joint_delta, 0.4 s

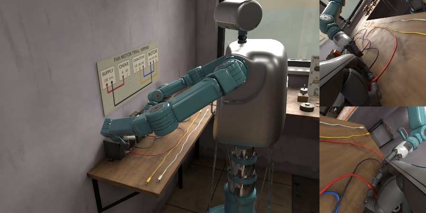R joints 66 -3 -84 54 86 -41 -53, 487 145 32, 19 10 -98, -9 99 8, 1, tips 19 35 106, 20 56 107, 6 45 63. L joints 63 53 -79 68 122 -61 -101, 487 310 32, 14 -7 -99, 7 100 -6, 1, tips 18 -35 106, 19 -56 107, 7 -45 63. Torso joints 374. Base. Camera -125 1177 699, 41 -83 -38, -90 -43 -5

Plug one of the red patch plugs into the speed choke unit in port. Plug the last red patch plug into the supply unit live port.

R499493507480509496481499t501519488i503482487m500500500 L502493501488501496496499t501481488i503517487m500500500 B500500500
